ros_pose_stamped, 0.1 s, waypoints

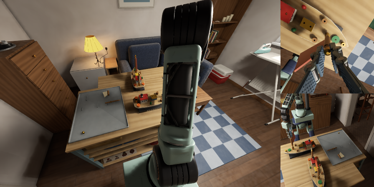R 506 -238 1116, 6 0 -100, 70 -71 4, 15. Base. Head -16 45. Camera -4 114 1533, 68 -19 -71, -27 -96 0
pose: {position: {x: 0.5062, y: -0.2378, z: 1.1159}, orientation: {x: 0.925, y: 0.379, z: 0.029, w: 0.011}}
gripper: {position: 0.0149}
base: {forward: 0.0000, left: 0.0000, turn_left: 0.000}
head: {pan: -0.277, tilt: 0.785}

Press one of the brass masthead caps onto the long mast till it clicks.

pose: {position: {x: 0.5055, y: -0.2376, z: 1.1200}, orientation: {x: 0.923, y: 0.384, z: 0.022, w: 0.008}}
gripper: {position: 0.0005}
base: {forward: 0.0004, left: 0.0002, turn_left: 0.000}
head: {pan: -0.269, tilt: 0.780}
